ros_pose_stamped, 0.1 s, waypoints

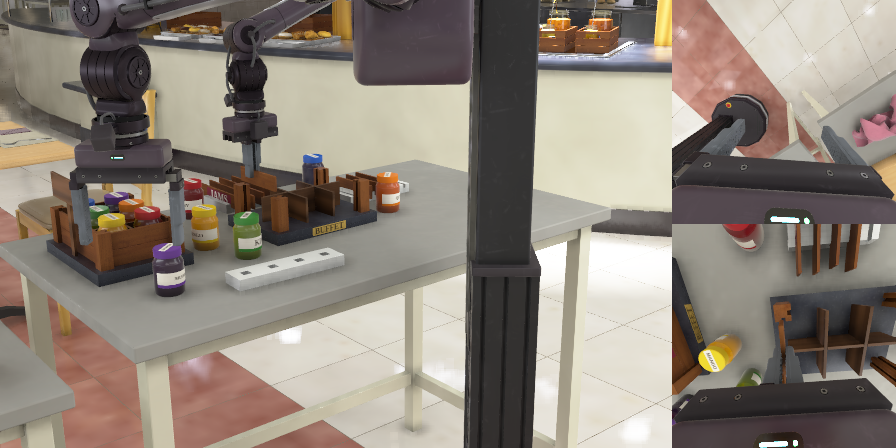R 386 -365 135, 0 0 -100, -74 -68 0, 5. L 401 422 244, 0 0 -100, 100 -2 0, 110. Base. Camera 45 1484 586, 8 -95 -29, -100 -8 -2
right_pose: {position: {x: 0.3861, y: -0.3649, z: 0.1350}, orientation: {x: 0.915, y: -0.403, z: 0.000, w: 0.000}}
right_gripper: {position: 0.0048}
left_pose: {position: {x: 0.4011, y: 0.4223, z: 0.2438}, orientation: {x: -0.714, y: -0.700, z: 0.001, w: 0.000}}
left_gripper: {position: 0.1100}
base: {forward: 0.0000, left: 0.0000, turn_left: 0.000}

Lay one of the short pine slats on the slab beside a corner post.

right_pose: {position: {x: 0.3861, y: -0.3649, z: 0.1230}, orientation: {x: 0.915, y: -0.403, z: 0.000, w: 0.000}}
right_gripper: {position: 0.0000}
left_pose: {position: {x: 0.4005, y: 0.4219, z: 0.2442}, orientation: {x: -0.714, y: -0.700, z: 0.001, w: 0.000}}
base: {forward: -0.0004, left: -0.0001, turn_left: 0.000}
